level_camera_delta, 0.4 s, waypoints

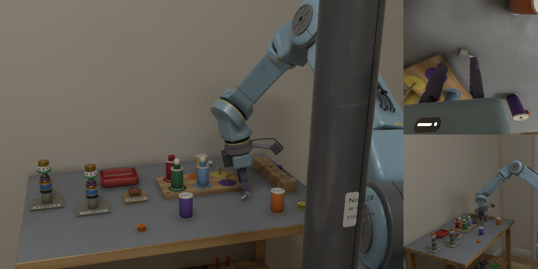R 108 456 1114, 18 98 2, 9 0 -100, 41. Base. Camera 1297, 0 28 96, 100 0 0

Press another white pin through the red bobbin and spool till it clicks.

R507499507494454521478
